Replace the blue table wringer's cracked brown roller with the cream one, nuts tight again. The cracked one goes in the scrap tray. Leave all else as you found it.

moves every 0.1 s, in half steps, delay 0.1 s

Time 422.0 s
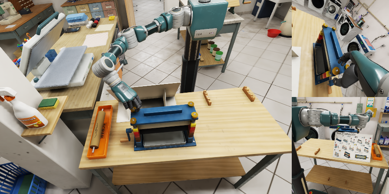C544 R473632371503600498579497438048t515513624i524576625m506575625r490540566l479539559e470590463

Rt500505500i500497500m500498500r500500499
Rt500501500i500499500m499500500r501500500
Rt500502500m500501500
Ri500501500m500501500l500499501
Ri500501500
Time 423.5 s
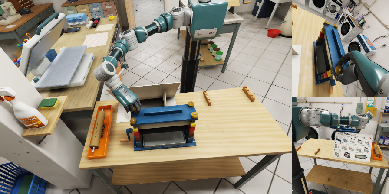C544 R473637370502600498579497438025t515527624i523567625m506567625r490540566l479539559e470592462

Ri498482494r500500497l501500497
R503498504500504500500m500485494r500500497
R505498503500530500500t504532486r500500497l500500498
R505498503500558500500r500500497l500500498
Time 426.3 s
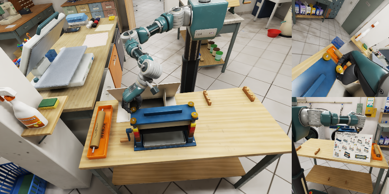C544 R473637370498600500403498474020t512530623i524564625m506565625r490543556l478541551e473591457

hold
hold
Rt511520494i498490497m499491497
Rt504508498i499496499m500496499
Rt500499500i500501500m500501500
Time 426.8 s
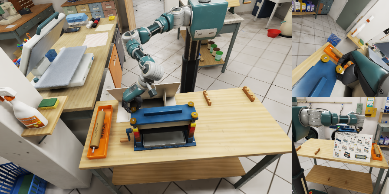C544 R473637370498600499401498487021t512529624i524564625m506565625r490543556l478541551e475590454

Rt500499500i500501500m500501500
Rt501499500i500502500m500502500
Rt501499500i500502500m500502500
Rt501495500i500505500m500505500r500499501l500500501
Rt503492500i500506500m500506500r500498504l500500503
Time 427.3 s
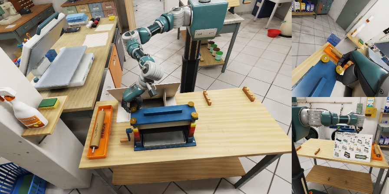C544 R473637370498600499401497487025t511527624i524566625m506567625r490543556l478541551e475590454

Rt503495500m500504500r500499503l500499503
Ri499502500r500499506l501498505
R503496504t501499500i499502500m500502500r500499505l500499503
R502480502t501497500i500504500m500503500r500500504l500500503
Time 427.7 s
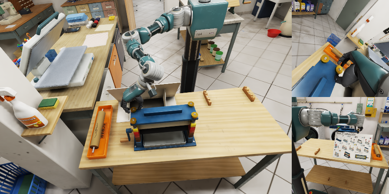C544 R473637370498600499401498488038t514520624i524573625m506573625r490541560l478540555e475590454

R502462502500498500500i500503500r500500502l500500502
R504458497500482500500r500500502
R503466493500462502500
R501480485500440500500t500500501l501500501
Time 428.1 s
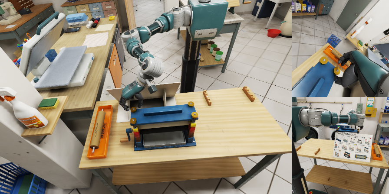C544 R473632370498600499401498483043t515518624i524576625m506576625r490541565l478540558e475588455

R502492481500422500500
R502498479500412500500
R504500479500410500500l500499501e474494544
R504498479500410500500
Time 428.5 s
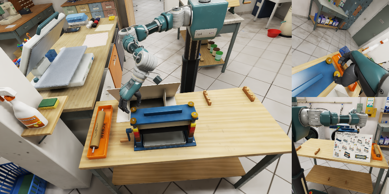C544 R473629367498600499417497445044t515518625i524576625m506576625r490541566l479540559e470588462

R504500479500410500500
R503500477500410498500
R503500477500410498500
R503498477500412498500
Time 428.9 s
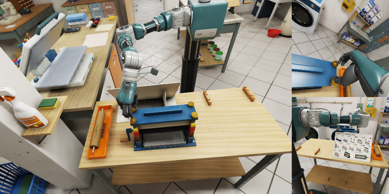C544 R473629361499600499472498404043t515518625i524576625m506576625r490541566l479539560e467587467

R504498479498414500500
R502500479498414500500
R502504481500414500500
R504510489500426500500
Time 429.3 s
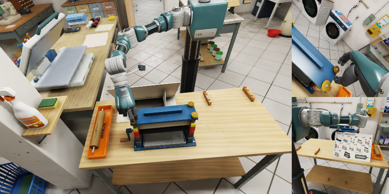C544 R473629356501600498531498405043t515518625i524576625m506576625r490541566l479539560e471589460

R505512497500444500500
R503510504500468500500
hold
hold
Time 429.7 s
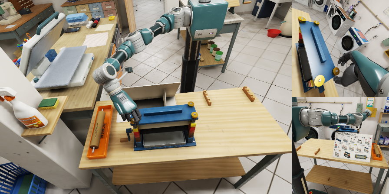C544 R474632354503600498566497425043t515518625i524576625m506576625r490541566l479539560e481590448

R503496505498500502500
R503498504
hold
hold
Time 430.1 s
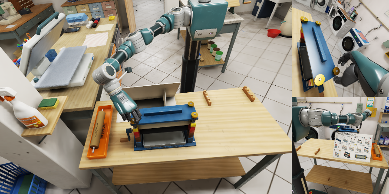C544 R473632354502600498567497426043t515518625i524576625m506576625r490541566l479539560e481590448

R503510504
R503522505t500504500i500497500m500497500
R503526505t500509500i500492500m500492500
R505520503t500512500i500488500m500488500
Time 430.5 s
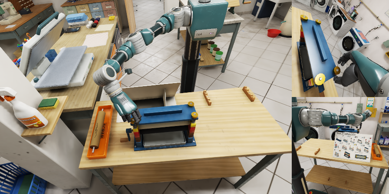C544 R473634354502600498567497426042t515519625i524575625m506575625r490541566l479539560e481591448

R505510503t500505499i500498500m500498500
Rt501516495i499493498m500493497r500500498l500501498
R503498505t503528490i498488496m499488495r500500497l501500497
Rt504534485i498483494m499484493l501501497
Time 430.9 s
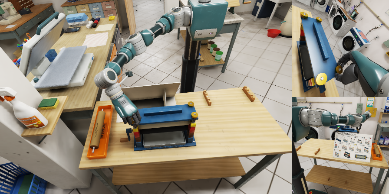C544 R473637354502600498567497426024t515528624i524567625m506567625r490541565l478539559e481592448

Rt504532486r500500497l501501497
R505496503500506500500t504532486i498484495m500483493r500500497
R505496503500530500500r500500497l500500498e475498528
R505498503500558500500r500500497l500500498
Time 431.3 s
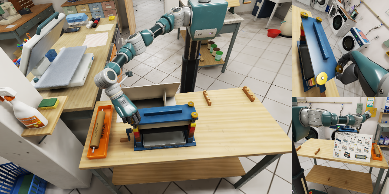C544 R473637354502600498567497426020t515531623i524565624m506567624r490541562l479540556e480592448

R505498505498576500500i497486495m499485494l500500498
R505498503498580500500t503530487m499485494r500501497l500501498
R505498503498582500500t503529488i498487496m499485494l500501498
R506498501498584498500t503528489
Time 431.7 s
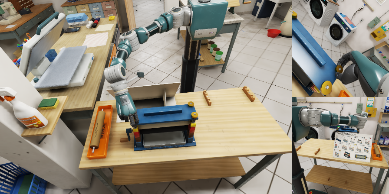C544 R473637354500600498526498404020t515531624i524565625m506567625r490541558l479540553e472591460

R504498501498586498500i498487496m500486495r499501499l500501499
R504496501500590498500t504527490
R504496499500592500500t505526490r499501499
R504496499500594500500t505525490i497488496m500486494
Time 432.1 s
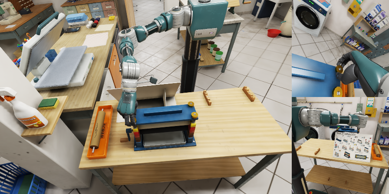C544 R474637354500600497468497405020t513531624i525565625m506567625r490542556l478542551e471590462

R502496502500592500500t506524491i497489497m500487495
R500496502500590500500t508523492i498490497r500501500
R501496504500574502500m500487495
R501496504500542502500t511522492m500488495
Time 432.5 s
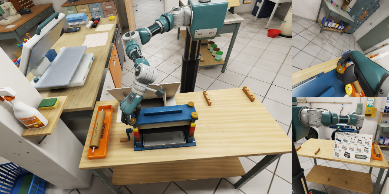C544 R474637354499600498423498436020t510531623i524565625m506567625r489543556l478542551e477591452

Rt512521493
Rt513520493i497491497m499489496
hold
R502496502500504500500t513520493m499490496
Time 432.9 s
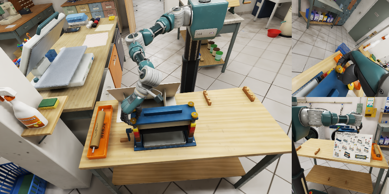C544 R474637354498600499410497457020t510531623i524565625m507566625r490543556l478542551e480591448

R502496502500518500500t513522493i498490497
R502494502500534500500t514523492i498489497m499489496
R502496502500542500500
R502496502498544500500
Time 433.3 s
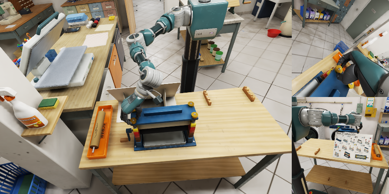C544 R474637354498600499406498467020t510530623i524565625m506565625r490543556l478542551e483591446

R502494502498532500500
Rt515522492m500491496
hold
Rt516521493i498490497
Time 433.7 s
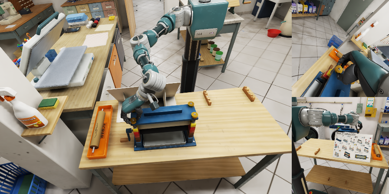C544 R474637354497600499401497487020t510530623i524565625m506565625r490543556l478542551e487591441

hold
Rt509511497i498495498m500495498
Rt501501500i500499500m500499500
R504496501500502500500t500499500i500501500m500501500
Rt501499500i500502500m500502500
Rt501499500i500502500m500502500
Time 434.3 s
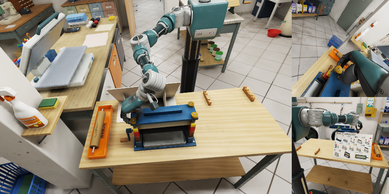C544 R473637354497600499401497487023t508528624i524566625m506566625r490543556l478542551e488591441

Rt501498500i500502500m500502500
Rt503492500i500506500m500507500r500499502l500499501
Rt504493500r500500504l501498505
Rt504496500m500503500r500499504l500499503
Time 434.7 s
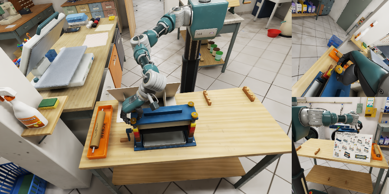C544 R474637354497600499401497488027t510526624i524568625m506569625r490543556l478542551e488591441

Rr500497504l501498503
R503488504t502497500i500503500m500502500r500498504l501498503
R503470504r500499505
R511456502500492500500r500501503
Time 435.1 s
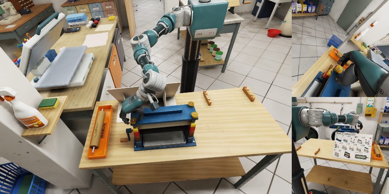C544 R474637354498600500401497488039t514520624i524574625m506574625r490540562l479539556e488591441

R526460505500478500500t500499501r500500502l500500501
R548474504500456500500l500500501
R573488505500432500500e464498534
R589496506500416500500l500501501e460500543
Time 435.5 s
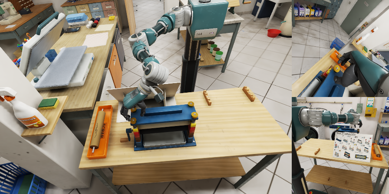C544 R478629354498600499404498473043t515518625i524576625m506576625r490540565l479538558e485589443

R598498508500408500500e465502538
R602500508500406500500e472502532
R601500506500406500500
R599498504502406500500
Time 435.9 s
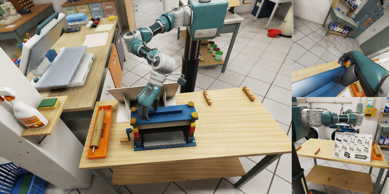C544 R496629355498600498437497423043t515518625i524576625m506576625r490540566l478539559e478589451

R599500504502406498500
R599500506500406498500
R599500506500406498500
R599498504500406498500
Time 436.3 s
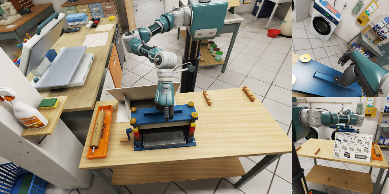C544 R516629356499600498497498400043t515518625i524576625m506576625r490540566l478539559e476590453

R599498504500406498500
R595500505500410498500e537510460
R582502503500414500500e546512454
R560506504500424500500e546512456
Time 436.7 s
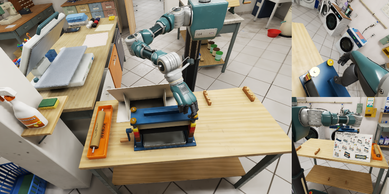C544 R535629356502600498558497418043t515518625i524576625m506576625r490540566l478539559e481592448

R533514503500438500500e538514468
R511512504500458500500
R503506504500478500500
hold
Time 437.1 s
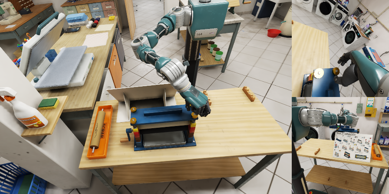C544 R543631356502600499587497451043t515518625i524576625m506576625r490540566l478539559e489594441

hold
R502512502
R502524500t500504500i499497500m500497500
R502528500t500509500i499492500m500492500
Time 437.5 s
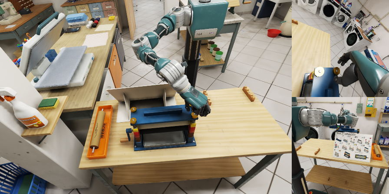C544 R543632356503600499589497454043t515518625i524576625m506576625r490540566l478539559e489595440

R502520502t500512500i500488500m500488500
R503510504t501505499i500498500m500498500
R501504504t502516495i499493498m500493497r500500498l501500499
Rt503528490i498488496m499489495r500500497l501500497
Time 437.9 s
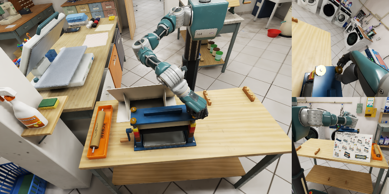C544 R543637356502600499588497454025t515527625i524566625m506567625r490540566l478539559e489597441

Rt503529489i498486496m499486495r500500497
R504498501t503528489m499486495r500500497l501501497
R504498501500506500500t503531486i498485495m500485494r500500497
R504498501500534500500t503532486m500485494r500500497l500501498
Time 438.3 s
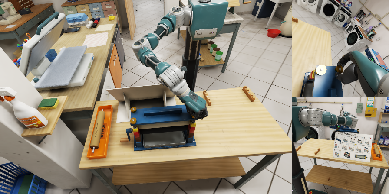C544 R543637356502600499588497453020t516531624i523565625m506566624r490540563l479539556e489597441

R504498501498566500500r500500497l500500498
R502498502498584500500l500500498
R502498500498590500500t507530487i499489496r500501498l500501498e479494519
R502498498498594500500t511527490i499491497m498484494r500501498l500501498
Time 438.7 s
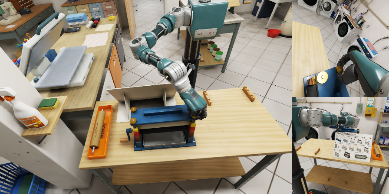C544 R543637357501600499567498425019t509531623i523563624m507568625r490540559l479540553e485596445

R499498496498598500500t514525491i499494498m498485494
R500496498498600500500t517523492i498496499r500501499l500501499
R500496498498600500500t518521493m499486495
R497496496498600500500t519520494i497497499m499486495r500501499
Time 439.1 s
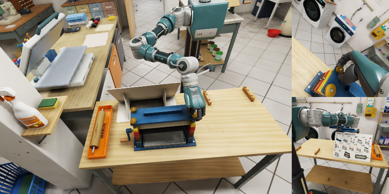C544 R544637357501600498517498401018t505532623i525561624m507568625r490541557l478541551e486596443

R495496497498602500500t521519494i497498499r499501499
R490496500498600502500t510516494i499501500r499501499e569494449
R491496506500594502500t497511496i499496499m498483493e572494453
R494496511500566502500t492508498i500494499m499488496r500501500e554496466
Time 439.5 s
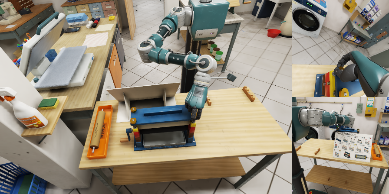C544 R545637355500600497453498412006t525542620i522559623m507567625r490542556l478542551e497597435

R493496514t493509497
R491496516501510504500t494506498i500498500m498488496
Rt494501499i500501500m498490496
Rt493497501i500503501m498491497
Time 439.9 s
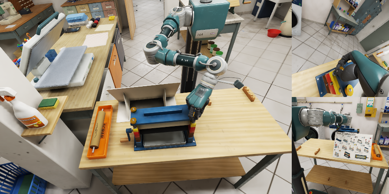C544 R545637354499600497425498434003t523544620i523557623m508568626r490543556l478542551e503596431

R491500514502504502500t493496502m498492497
R490500512t492491503i500507501m499496498r500498502l500499501
Rt491483503i500512501m499501498r500499504l501499504
Rt491480503i500513501m500503499r500498508l501498508
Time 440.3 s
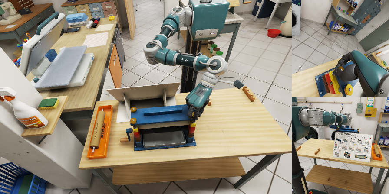C544 R545637355498600497424497435009t524541622i523560624m506570627r490542557l478542551e503596431

Rt491483501i500509500m500504499r500499505l501498506
Rt496491500i500504500m500503500
Rt499497500r500500502l500500502
Rt501501500l500500501
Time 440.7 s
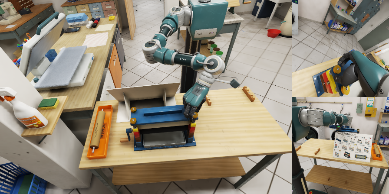C544 R542637357498600498423497436038t514520624i523573625m506573625r490540563l479539558e503596431

R503490504t501498500i500503500m500503500r500500502
R501472504
R501458506500492500500t500498500
R502460512500472500500
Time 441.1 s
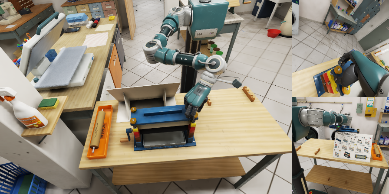C544 R543635356498600498424497435043t515518624i523576625m506575625r490540566l478539559e503595431

R502472520500448500500
R499486527500428500500e430492545
R498496531500414500500e422496557
R499500533502408500500e427498560
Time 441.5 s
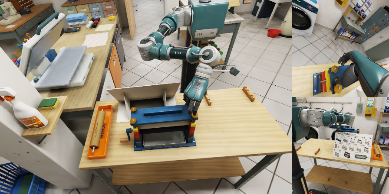C544 R544629358498600498442497419044t515518624i523576625m506576625r490540566l479539559e495593436

R501500533502406500500e435502560
R502500530500406498500e444498556
R502500530500406498500e457500548
R501500533500408498500
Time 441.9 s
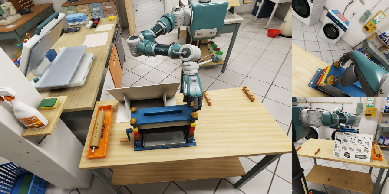C544 R543629365500600498509498400044t515518624i523576625m506576625r490540566l479539559e481592448

R500500531500408500500
R500502529502408500500
R502508522502416500500
R503512514500434498500
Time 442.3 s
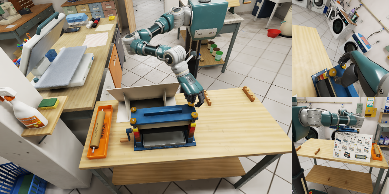C544 R542629371501600498567498426044t515518624i523576625m506576625r490540566l479539559e476593453

R504514507500454498500
hold
R503502504500492500500
hold
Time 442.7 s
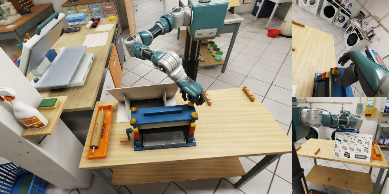C544 R543632372503600499588497453044t515518624i523576625m506576625r490540566l479539559e478596451

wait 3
R502500502
hold
R500500502
hold
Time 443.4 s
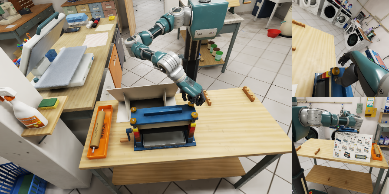C544 R543632372503600499588497453044t515518624i523576625m506576625r490540566l479539559e478596451

hold
R503500504
hold
R503508504
R505520503t500502500i500499500m500499500
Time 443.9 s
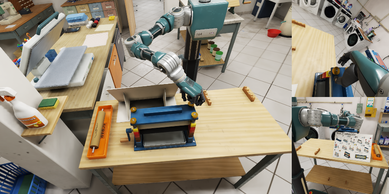C544 R542632372503600499588497453044t515518624i523576625m506576625r490540566l479539559e478596452

R505526503t500508500i500494500m500493500
R503522504t500512500i500489500m500488500
R502512502t500510500i500489500m500489500
R502506502t500505499i500498500m500498499
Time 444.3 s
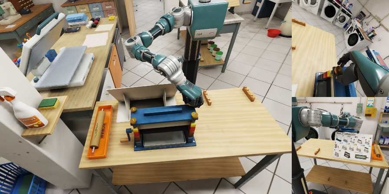C544 R543636372503600499588497453030t515525624i523570625m506569625r490540566l479539559e478598452

Rt501516495i499495498m500495497r500500498l500500498
Rt503529489i499489496m499489495r500500497l501500497
Rt503532486i498487495m499486494r500500497
R504498501500502500500t503532486i498485495m499484493r500500497l501501497
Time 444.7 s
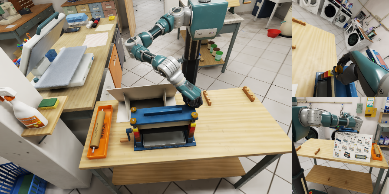C544 R542637373503600499588497453021t516530623i524565624m506566624r490540563l479539557e479598452

R504498501500524500500m500483493r500500497
R504498501500552500500r500500497l500500498
R504498501498574500500t503532486m500484494r500501497l500500498e478480523
R504498501498582500500
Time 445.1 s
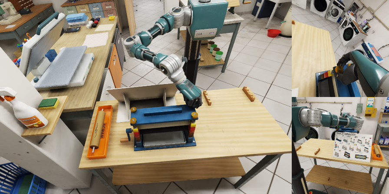C544 R542637373502600499580497440020t515530623i523564624m507566624r490540560l479540555e477597454

R504498501498584500500i498487496r500501498l500501498
R502498500500584500500t508530488i498489497r500501498l500501498
R502498498500584500500t510528489i498491497m498483493
R500498498500586500500t512525491i498493498m498486495r500501499l500501499
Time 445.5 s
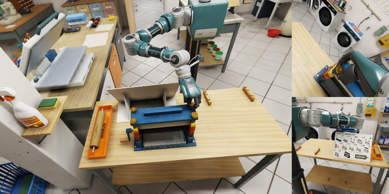C544 R543637373501600498529498404019t508530623i524562624m508567625r490542557l478541552e476595455

R500498500500588500500t513523492i499495498m498487495r499501499
R498498500500588500500t514521493i499496498m498488495
R498498498500584502500t515519494i499497499m499485494e551506449
R496496499500580502500t516520494i498496499
